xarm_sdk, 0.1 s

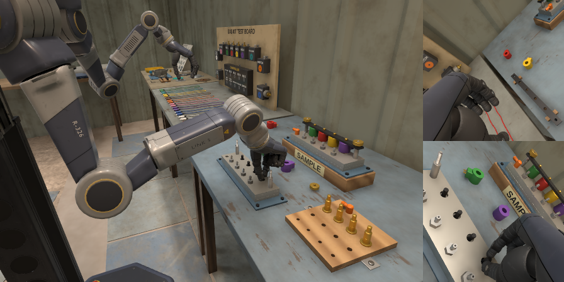R 515 -161 48, 0 0 -100, 88 47 0, 0, tips 16 37 125, 17 57 125, 7 45 63, -10 43 56, -22 42 51. L 439 347 251, 0 0 -100, -98 18 0, 39, tips 15 -20 124, 21 -75 125, 4 -74 125, -12 -75 122, -27 -77 109. Base. Camera 204 -688 425, 28 87 -41, 94 -33 -5
right.set_servo_cartesian([515.4, -160.9, 47.6, 179.9, 0.3, 117.9])
right.set_gripper_position(0)
right.move_thumb(15.7, 36.8, 124.7)
right.move_index(16.6, 57.2, 125.4)
right.move_middle(6.8, 45.0, 63.1)
right.move_ring(-10.4, 42.9, 56.1)
right.move_little(-22.3, 42.1, 51.1)
left.set_servo_cartesian([438.8, 346.7, 250.5, 180.0, 0.1, -100.3])
left.set_gripper_position(348)
left.move_thumb(14.6, -19.9, 124.4)
left.move_index(20.9, -74.5, 125.0)
left.move_middle(4.1, -74.0, 125.1)
left.move_ring(-12.4, -75.1, 121.7)
left.move_little(-27.3, -77.4, 109.4)
base.move(0.0, 0.0, 0.0)

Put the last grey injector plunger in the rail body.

right.set_gripper_position(36)
right.move_thumb(15.7, 32.8, 124.7)
right.move_index(15.5, 61.1, 125.4)
right.move_middle(6.8, 44.5, 63.3)
right.move_ring(-10.7, 42.3, 55.8)
right.move_little(-22.0, 42.2, 51.1)
left.set_servo_cartesian([438.7, 346.6, 250.6, 180.0, 0.1, -100.3])
left.move_thumb(15.0, -20.2, 124.3)
left.move_index(20.9, -74.6, 125.0)
left.move_middle(4.1, -74.2, 125.1)
left.move_little(-27.2, -77.8, 109.4)
